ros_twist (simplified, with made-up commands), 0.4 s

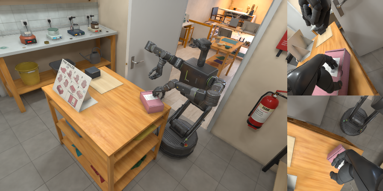R 428 -218 1077, 87 -13 -47, -46 11 -88, 16, tips 15 31 124, 23 62 125, 6 62 125, -10 40 66, -21 40 60. L 428 -81 936, 1 -2 -100, -31 95 -2, 45, tips 15 -16 124, 24 -77 125, 6 -76 124, -10 -40 66, -21 -39 60. Base. Camera 1343 647 1807, -56 -56 -60, -76 64 11

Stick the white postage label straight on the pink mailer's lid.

right_twist: {linear: {x: -0.001, y: 0.001, z: 0.001}, angular: {x: 0.00, y: 0.00, z: 0.00}}
right_gripper: {position: 0.016}
right_thumb: {thumb_x: 0.000, thumb_y: 0.000, thumb_z: 0.000}
right_index: {index_x: 0.000, index_y: 0.000, index_z: 0.000}
right_middle: {middle_x: 0.000, middle_y: 0.000, middle_z: 0.000}
right_ring: {ring_x: 0.000, ring_y: 0.000, ring_z: 0.000}
right_little: {little_x: 0.000, little_y: 0.000, little_z: 0.000}
left_twist: {linear: {x: 0.000, y: 0.000, z: 0.005}, angular: {x: 0.00, y: 0.00, z: 0.00}}
left_gripper: {position: 0.048}
left_thumb: {thumb_x: 0.000, thumb_y: -0.001, thumb_z: 0.002}
left_index: {index_x: -0.003, index_y: -0.001, index_z: 0.002}
left_middle: {middle_x: 0.000, middle_y: -0.002, middle_z: 0.003}
left_ring: {ring_x: 0.000, ring_y: 0.000, ring_z: 0.000}
left_little: {little_x: 0.000, little_y: 0.000, little_z: 0.000}
cmd_vel: {linear: {x: 0.000, y: 0.000}, angular: {z: 0.000}}
